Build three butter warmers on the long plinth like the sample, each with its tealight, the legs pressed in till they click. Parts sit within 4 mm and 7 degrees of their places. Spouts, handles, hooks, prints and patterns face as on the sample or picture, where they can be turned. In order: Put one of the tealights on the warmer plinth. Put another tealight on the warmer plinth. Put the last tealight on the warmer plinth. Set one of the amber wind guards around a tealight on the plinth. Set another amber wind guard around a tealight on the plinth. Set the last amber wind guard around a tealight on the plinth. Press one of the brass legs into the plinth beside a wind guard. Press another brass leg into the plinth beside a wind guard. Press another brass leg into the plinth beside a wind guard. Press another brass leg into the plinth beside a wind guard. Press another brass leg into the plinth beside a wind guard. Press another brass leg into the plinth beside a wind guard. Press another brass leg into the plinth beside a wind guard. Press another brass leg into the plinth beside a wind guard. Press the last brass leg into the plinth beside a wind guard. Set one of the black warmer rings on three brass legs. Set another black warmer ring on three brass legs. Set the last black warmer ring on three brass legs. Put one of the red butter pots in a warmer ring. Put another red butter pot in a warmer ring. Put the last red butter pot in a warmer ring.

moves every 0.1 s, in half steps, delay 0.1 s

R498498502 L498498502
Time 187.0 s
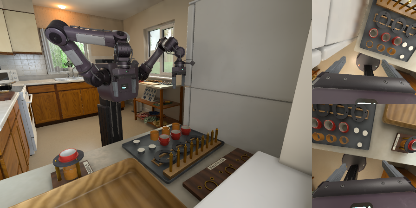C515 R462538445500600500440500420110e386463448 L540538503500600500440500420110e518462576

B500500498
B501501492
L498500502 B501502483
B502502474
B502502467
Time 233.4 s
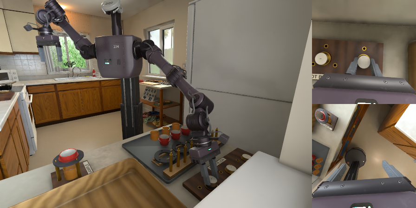C515 R358496469500600500404500527110e333421542 L552602364522593469418500443036e530517460

L498510502
L498510502
L499508504
L499506504
hold
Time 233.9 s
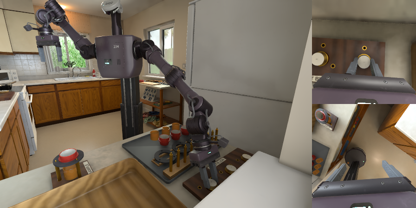C515 R358496469500600500404500527110e333421542 L552605364522593469418500443036e528518460

hold
hold
L498500502500500500512
hold
hold
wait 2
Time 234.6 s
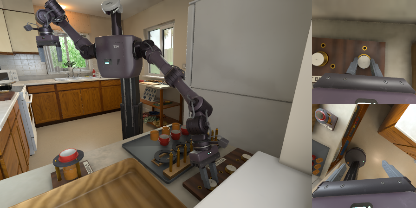C515 R358496469500600500404500527110e333421541 L552606364522593469418500443036e527518459

hold
hold
hold
L499492504
L499482504
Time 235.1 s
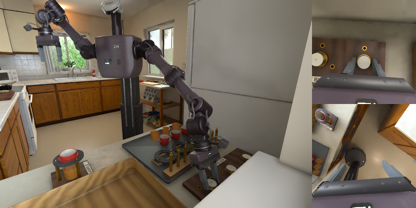C515 R358496468500600500404500527110e333421542 L552606364522593469418500443048e528518459

L499470504
L499454504
L499444504
L499454504
L498470502
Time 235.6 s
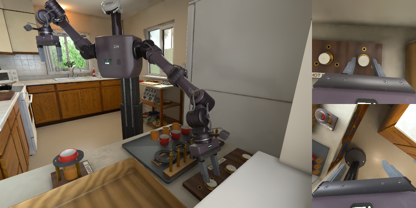C515 R358496469500600500404500527110e333421542 L552597364522593469418500443048e532517462

L498484502
hold
L498496502
hold
hold
Le491508498
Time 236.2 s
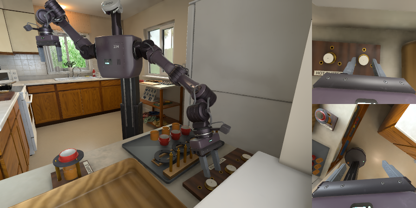C515 R358496469500600500404500527110e333421542 L552593364522593469418500443048e533516462

Le485522506
Le479532509
Le478532509
Le475532508
Le473532508
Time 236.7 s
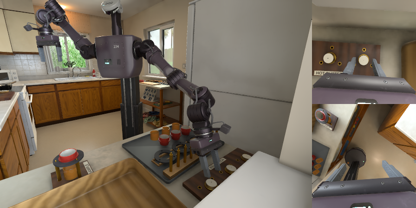C515 R358496469500600500404500527110e333420542 L552593364521593469418500443048e528524465

L498498502e471530507
Le468526505
Le468524505
Le468522503
L498496502e467520499
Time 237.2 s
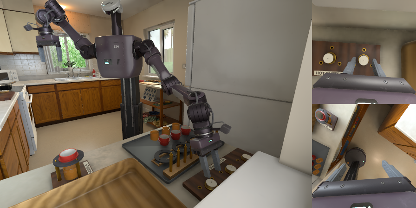C515 R358496469500600500404500527110e333421542 L552593364521593469418500443048e520532468

Le469514497
L499498504
hold
hold
hold
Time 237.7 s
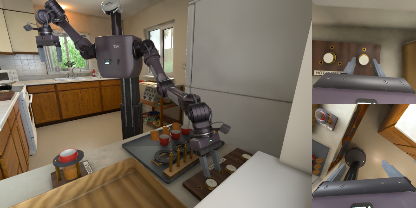C515 R358496469500600500404500527110e333421542 L552593364521593470418500443048e516534468

L499484504
L495472507
L489464517500498500500
L485460526500496500521
L478462540500494502500
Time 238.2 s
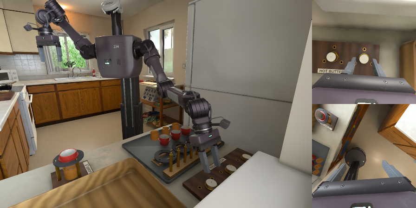C515 R358496469500600500404500527110e333421542 L551587366522593470419500442048e515537472

L471468554500492502500
L465476563502490502500
L461482573502488502500
L455488582502484502500
L451494591503480503500
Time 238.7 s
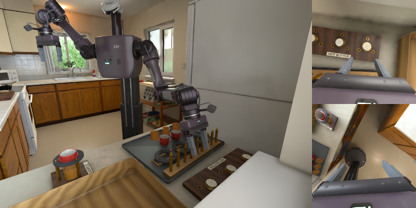C515 R358496469500600500404500527110e333421541 L542580383523593473424499434069e509547487

L450498596503478503500
L448502596503478503500
L448504596503478503500
L448506596503478503500
L448508596503476503500
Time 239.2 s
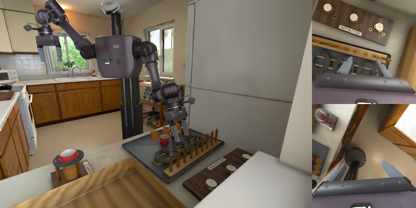C515 R358496469500600500404500527110e333420541 L528580409525595479440499420069e506551510

L448508596503476503500
L448508594503478503500
L448508594503478505500
L450510596503478505500
L450514594503480503500
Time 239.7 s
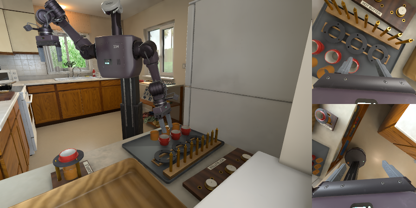C515 R357496469500600500404500527110e333420541 L514582435526596487459499409069e511546533

L452518587502482502500
L457522580503486503500
L465528570501488504500
L470532558500490502500
L479534542
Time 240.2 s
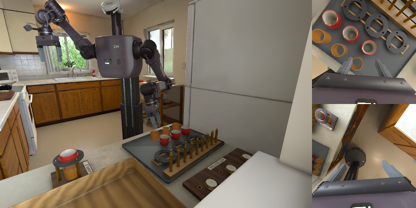C515 R357496469500600500404500527110e333420541 L502588457525596492473499404069e524535546

L487536525500498502500
L494530512
L497522505
L498512502
hold
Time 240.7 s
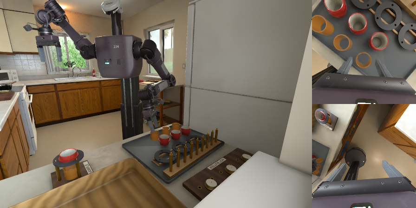C515 R357496469500600500404500527110e333420541 L500596462525597493474500403069e527533546

hold
hold
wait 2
L504500499
L504502499
hold
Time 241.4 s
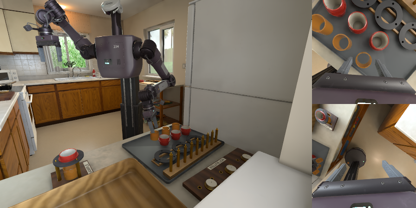C515 R357496469500600500404500527110e333420541 L500597462525597493474500403069e526533546

hold
hold
L500506502
L498516502502498500500
L498526502
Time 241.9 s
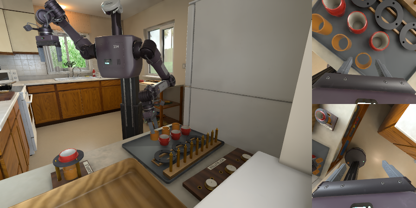C515 R357496469500600500404500527110e333420541 L500598462525597493475500403069e526533546

L500532502500500500482
L502526502
L500516502
hold
hold
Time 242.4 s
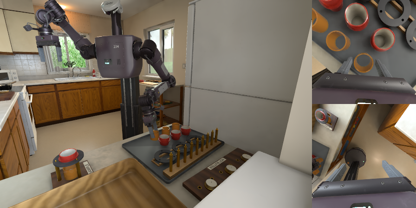C515 R357496469500600500404500527110e333420541 L500605462525597494475500403065e526534544

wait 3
L500500502500500500496
hold
hold
L500488502
L502472500
L503454497
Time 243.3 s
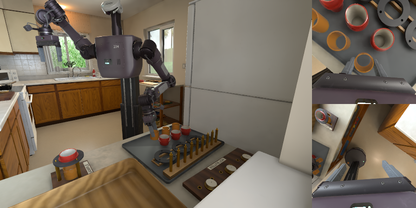C515 R357496469500600500404500527110e333420541 L500602462525597494475500403054e526534545

L506442492500502500500
L511438483
L515440474500502498500
L519446467500504498500
L524452460500506500500
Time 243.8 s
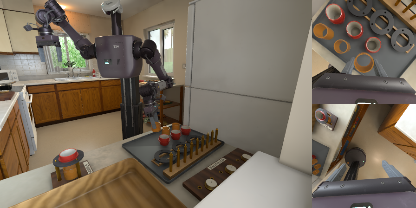C515 R357496469500600500404500527110e333420541 L503586456525597493472500404054e520538544

L530458450500508500500
L534464441500510500500
L538470434500512500500
L541474427498514498500
L546478422498516498500
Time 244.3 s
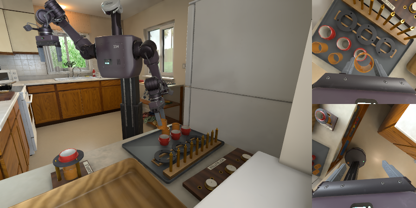C515 R357496469500600500404500527110e333420541 L512577438524597491462500407054e510548530

L549482417500518498500
L550488413500518500500
L551490410498520500500
L551488408498522498500
L553488408500522498500
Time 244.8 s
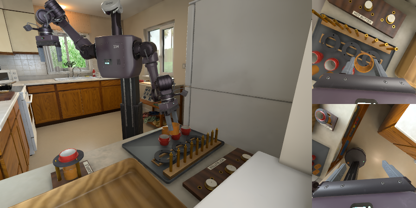C515 R357496469500600500404500527110e333420541 L526573413522597486445500416054e505551505

L553490408500520498500
L551490408498520498500
L550494413498520500500
L547498417498518500500
L544504424498516498500
